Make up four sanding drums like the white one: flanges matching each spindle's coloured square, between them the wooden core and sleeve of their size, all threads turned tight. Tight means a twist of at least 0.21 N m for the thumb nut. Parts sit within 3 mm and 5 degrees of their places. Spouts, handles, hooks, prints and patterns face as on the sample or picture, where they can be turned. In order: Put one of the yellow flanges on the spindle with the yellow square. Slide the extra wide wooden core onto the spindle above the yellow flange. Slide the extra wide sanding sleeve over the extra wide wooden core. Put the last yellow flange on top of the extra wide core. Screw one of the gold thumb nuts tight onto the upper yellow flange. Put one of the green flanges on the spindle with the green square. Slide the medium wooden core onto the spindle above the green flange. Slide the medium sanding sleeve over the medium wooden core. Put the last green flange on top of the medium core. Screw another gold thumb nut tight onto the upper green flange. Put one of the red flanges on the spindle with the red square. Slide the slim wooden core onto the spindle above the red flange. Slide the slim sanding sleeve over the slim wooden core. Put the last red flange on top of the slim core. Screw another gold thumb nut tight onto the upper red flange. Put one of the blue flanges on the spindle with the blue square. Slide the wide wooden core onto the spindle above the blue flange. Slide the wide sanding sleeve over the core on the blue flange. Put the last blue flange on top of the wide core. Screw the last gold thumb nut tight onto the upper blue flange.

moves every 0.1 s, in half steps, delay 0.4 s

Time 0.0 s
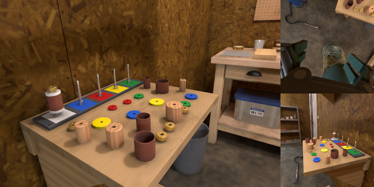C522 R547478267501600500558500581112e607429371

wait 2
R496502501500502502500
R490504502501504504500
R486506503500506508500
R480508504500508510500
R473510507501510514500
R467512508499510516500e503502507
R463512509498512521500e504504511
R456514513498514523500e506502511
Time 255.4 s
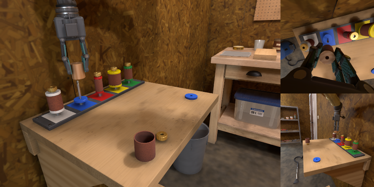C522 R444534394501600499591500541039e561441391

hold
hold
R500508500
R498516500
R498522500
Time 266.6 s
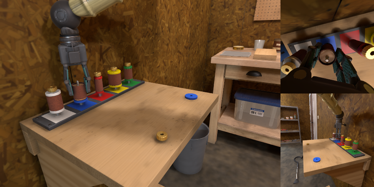C522 R442554397500600500591500541045e555453392

R500506500500500500512
hold
R500504500
hold
R502488498
R500474498
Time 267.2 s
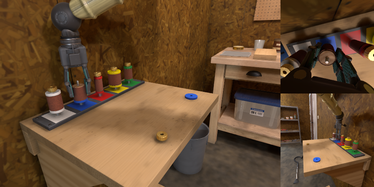C522 R442555397500600500591500541048e555454392

R504454499
R510434500
R533430502e536452515
R564440506e559438533
R590460511e577432542
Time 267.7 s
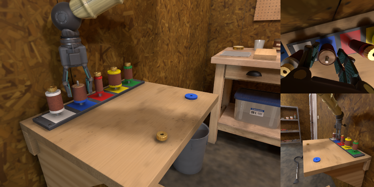C522 R442554397500600500591500541057e555453392

R604478512e584438545
R610494511500500498505e586446546
R610504511e584454543
R610510511e581462541
R610516511e581470539
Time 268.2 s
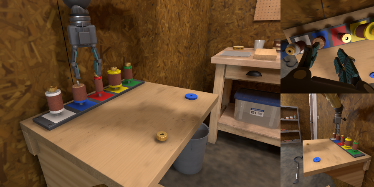C522 R454539398499600500591501541057e568438397

R608520511e578474536
R608524511e576478534
R606526512e574482532
R606530512e571486531
R604534512e569490527
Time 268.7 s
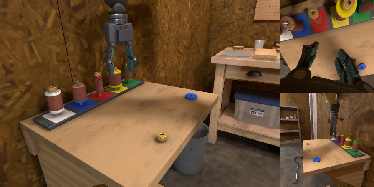C522 R483540402499600500591501541062e591426409

R604536512e568492525
R602538511e565494522
R602540511e561496521
R598542509e556498517
R587542509e547500513
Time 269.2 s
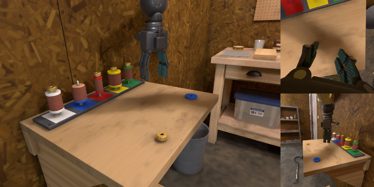C522 R509546405499600500591501541062e611421417

R571538507e535502512
R550528505
R529516502
hold
hold
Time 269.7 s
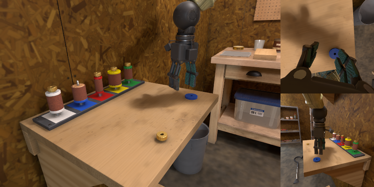C522 R538558408499600500591501541062e628420423

hold
hold
R500512498
R498524498
R498528498
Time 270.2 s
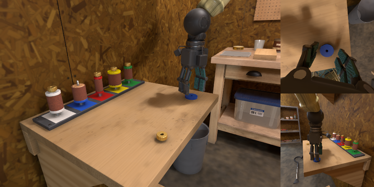C522 R545562409500600500591500541062e631420424

R500522500e487512505
R502512500
hold
hold
R500500498500500500476
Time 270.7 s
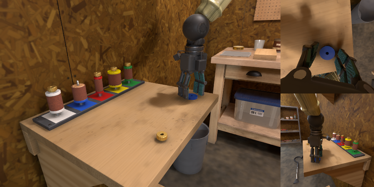C522 R545567409500600500591500541062e628421424

hold
hold
hold
hold
hold
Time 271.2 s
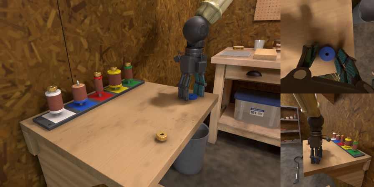C522 R545568409500600500591500541056e627422424

R496486499
R487468498
R464450495e503490493
R441442491e486494491
R418444489e465496487
R404450488e450500483
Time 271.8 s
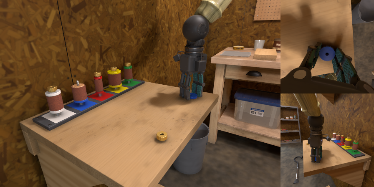C522 R544566409500600500591500541046e627422424

R398456487e439506481
R398462487e435508480
R396466488e430510477
R394468488e428512475
R393472486e425516472
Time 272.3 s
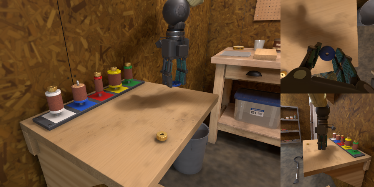C522 R525552407501600500591499541046e621420421

R393474486e423518470
R393478486e422524468
R391480487e422528466
R391484487e419532463
R392486489e419536461
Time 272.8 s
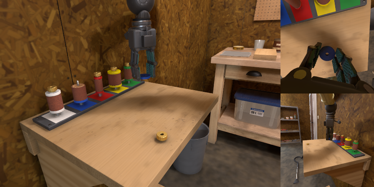C522 R497544404501600500591499541046e602423414

R390490489e417542459
R392494489e416548455
R396498488e420552455
R406502490e426556457
R429502493
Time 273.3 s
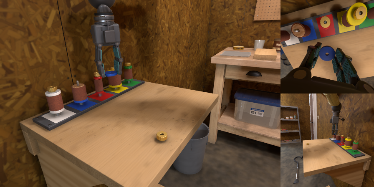C522 R467539400501600500591499541046e580432404

R454504495
R479500498
hold
hold
hold
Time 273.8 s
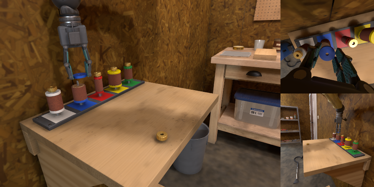C522 R443540397501600500591500541046e560445393

R500510500
R500520500
R500524500
R502522500
R502522500
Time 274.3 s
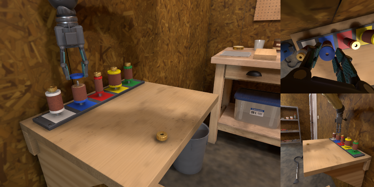C522 R442540397500600500591500541046e558447391

R500522500
R500514500
hold
hold
R502500498500500500512
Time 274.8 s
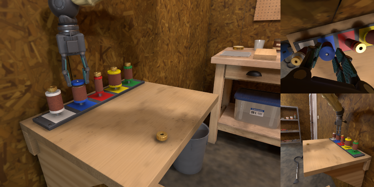C522 R442546397500600500591500541046e557449392

hold
R500500500
hold
R500496498
R503484495500496500500
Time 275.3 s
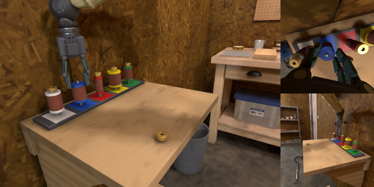C522 R442548397500600500591500541056e556450392

R509472492500490500500
R528464478500484500500e529466513
R551464459500476500500e545448520
R571474445500472500500e555440522
R579488436500470500484e557442519
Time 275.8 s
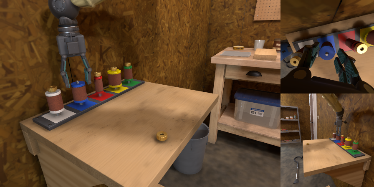C522 R442546397500600500590500543058e557450392

R583502433500466500500e552452518
R581508433500464498500e546462517
R581516433500464498500e542470518
R581520433500462498500e538476517
R581524433500462498500e534480516
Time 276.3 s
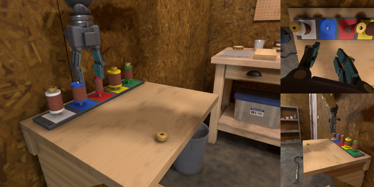C522 R458540385499600500577501563046e568436396

R581528435500462498500e529484515
R578532438500462498500e523488512
R578536438500464498500e518492509
R576540438500464498500e511494506
R572542441500466498500e507498503
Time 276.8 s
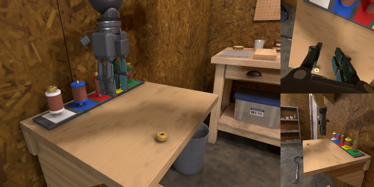C522 R480545367499600501551500586042e580428400

R568544444500468498500
R560544452500472500500
R542534465498474500500
R528524476498478498500e494512509
R512512489500486498500e496510509
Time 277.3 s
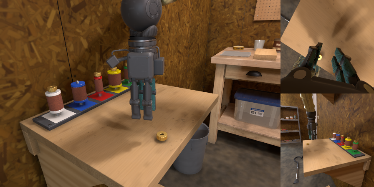C522 R499554353500600501523499597042e584425402

R504504497
R500498498500500500500
hold
R500500500
R500510500
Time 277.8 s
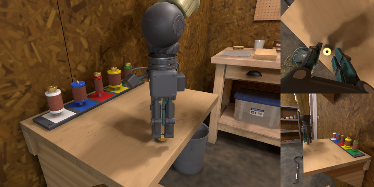C522 R509562344500600500501500600042e582426401

R500520498
R500526498
R498524498
R500514500
hold
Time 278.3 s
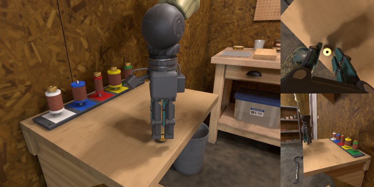C522 R509563344500600500501500600042e582426401

hold
R500498500500500500475
hold
hold
hold
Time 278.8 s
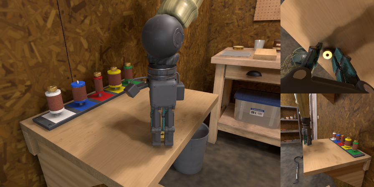C522 R509567344500600500501500600042e579428400

hold
hold
R500490500500494500500
R498478500500484500500e513502516
R487462509500474500500e520506527
R475454519500466500500e520510531
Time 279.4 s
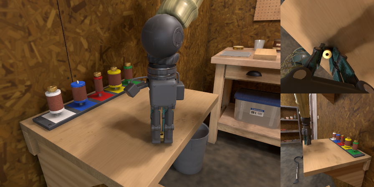C522 R509567344500600500501500600025e579428400

R459452532500462500500e519516533
R447454541500462500500e512522530
R440458546500462500500e505526526
R438464547502462500500e498528521
R436468549502462502500
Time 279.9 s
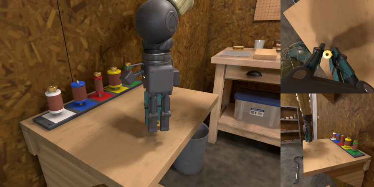C522 R505559347500600500480500598025e583429405

R435472552500462502500
R437474551500462500500
R435478552502462500500e481532508
R434478550502462502500e479532506
R435480552500462502500e476532503
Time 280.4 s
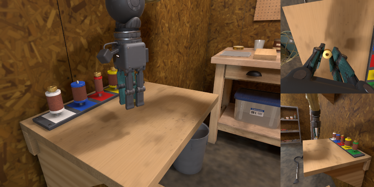C522 R489549360500600500447500585025e584436412

R435480552500462502500e475530499
R433484552500462502500e470532494
R431484552502462502500e467532490
R433486552502462502500e463534487
R435488552502462502500e462532483
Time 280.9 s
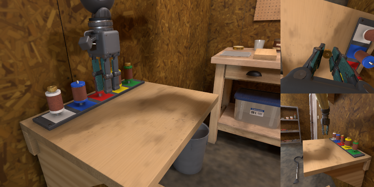C522 R471543374501600499421501561025e579444414

R434490550500462502500e459536479
R439492544500462502500e461536479
R450496536502462502500e466534482
R465496527502462502500
R477496517502466502500
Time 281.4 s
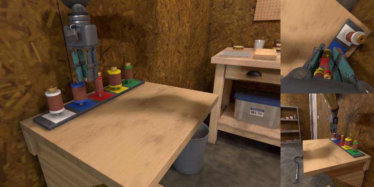C522 R453539389500600500404501529025e569454411

R489498506502478500500
hold
hold
hold
hold
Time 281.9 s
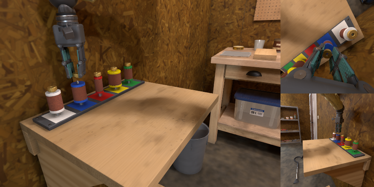C522 R442539397500600500400500497025e561462406

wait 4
R500508498
R500518498
R500522498
R500518500
R502510500
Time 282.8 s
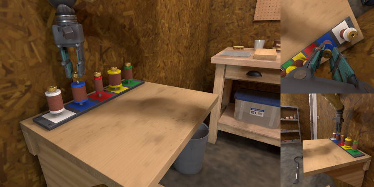C522 R442539397500600500400500495025e561462406

hold
hold
R501500496500534502500
R501500496498572502500e501488496
R499500496498594500500
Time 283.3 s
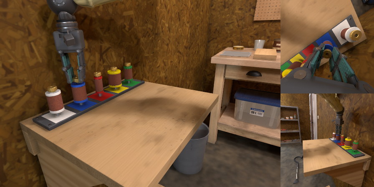C522 R442543397500600500400500495025e560464406

R499498496498604500500e498484488
R499498496500608500500
R500498498500608500500e495482485
R500498498500606500500
R500498498498608500500
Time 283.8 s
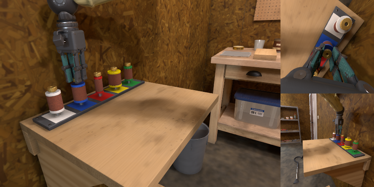C522 R442543397500600500411500546025e560462404

R500498498498606500500e497482484
R500498498500606500500
R500498498500608500500e496482480
R500498498498610500500
R502498498498612500500
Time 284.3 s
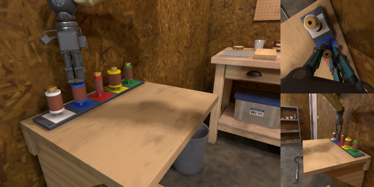C522 R442543397500600500490500600025e559456400

R502498498500612502500e495476476
R502498498500612502500
R502498498498612500500
R502498498498610500500e492480471
R502498498500612500500
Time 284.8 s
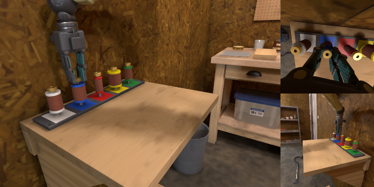C522 R442543397500600500579500561025e557451394

R504498497500612500500e492480467
R503498495500612500500
R503498495500606500500
R503498495500596500500e494484469
R503498495500566500500
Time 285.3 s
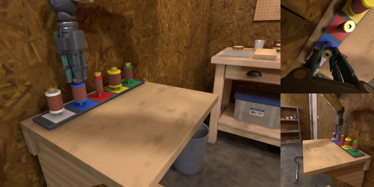C522 R442543397500600500596500472025e555446386

R503498495500530500500
hold
hold
R503498495500498500510
hold
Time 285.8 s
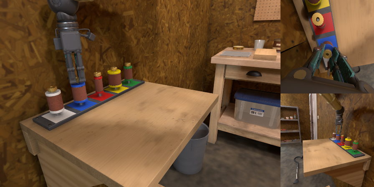C522 R442544397500600500538500407025e553442378

hold
hold
R498500500500490500500
R498500500500460500500
R500498500500428500500
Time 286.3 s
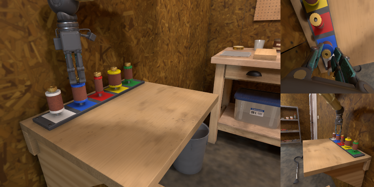C522 R442543397500600500537500407036e553441378

R500498502500404500500e509516537
R500500502500394500500
R498502502502388500500e510522539
R498502498502390500500
R498498498500390500500
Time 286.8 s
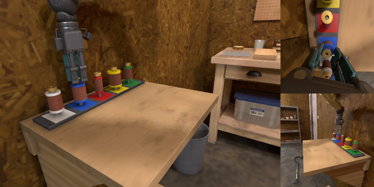C522 R442543397500600500568500427036e554442380

R500498498500390500500e508522531
R500500500502388500500
R500502498502388500500e506526529
R500498498500388500500
R500498498500388500500
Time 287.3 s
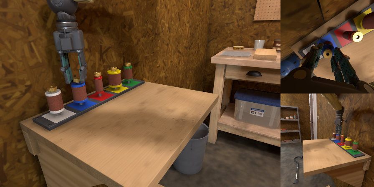C522 R441543397500600500598500521036e556447390

R502500498502388500500e505522524
R501500496502388500500
R500500498500390500500
R502500498500394498500e503522518
R502500498502392500500
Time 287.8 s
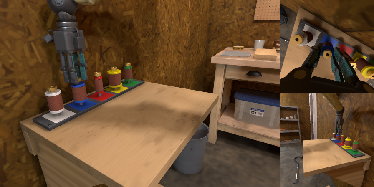C522 R441543397500600500532500595036e558453397

R500500498502394500500
R502500498500394500500e503522518
R502500498500394500500
R502500500500400500500
R502498500502410500500e504516511
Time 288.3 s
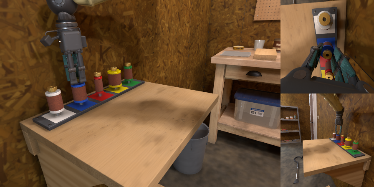C522 R441543396500600500445500583036e559459402

R502498498502442500500
R502500498500476500500
hold
R500498498500500500482
hold
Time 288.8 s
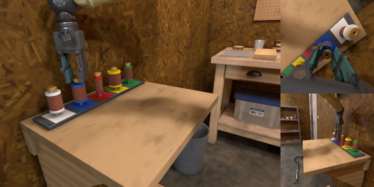C522 R442543396500600500400500500036e560463406

hold
hold
R502500500500502500500
R500500500500530500500
R500500498500564500500
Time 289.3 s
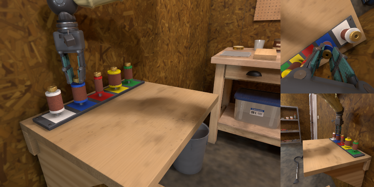C522 R442543396500600500400500495026e560464406

R500500498500588500500e498486490
R500500498500600500500
R500500500500606500500
R500500498500608500500e500486488
R500500498500606500500
R502500498498606500500
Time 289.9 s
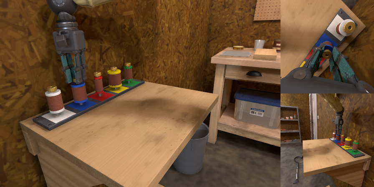C522 R442543396500600500406500534026e560462405

R502500498500608500500
R502500498500610500500e497480482
R502498498500612500500
R502498498498612500500
R502498498500612500500e493480477
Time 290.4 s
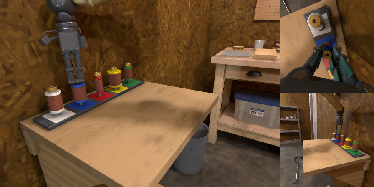C522 R441543397500600500477500597026e559457401

R501498496500610500500
R501498496498612500500
R501498496498614500500e492480471
R501498496500612500500
R501498496500612500500
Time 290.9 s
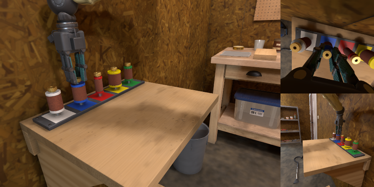C522 R441544397500600500571500570026e558452395

R501498496500612500500e492480469
R501498496500612500500
R501498496498606500500
R499498496500596500500
R499498496500570500500e493492477
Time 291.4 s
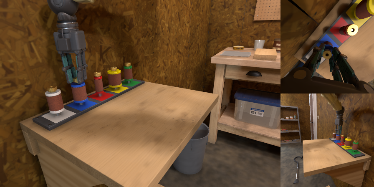C522 R442544397500600500599500484026e556446387

R499498496500534500500
hold
hold
hold
hold
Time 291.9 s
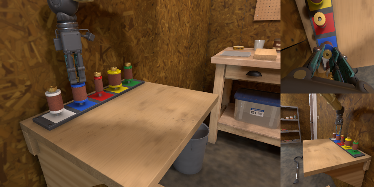C522 R442544397501600500541500409026e553442379

R499498496500498502510
hold
hold
hold
R500498502500480500500
